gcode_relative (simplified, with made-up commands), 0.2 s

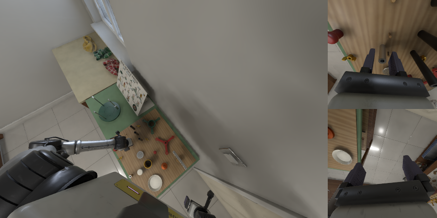R 50 -250 203, 0 0 -100, 0 -100 0, 94. L 136 299 64, 0 0 -100, 81 -59 0, 37. Base. Head 27 68. Camera 211 26 961, 33 17 -93, 46 -89 0

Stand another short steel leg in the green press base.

T2 G91 G1 X-0.1 Y0.0 Z-8.6
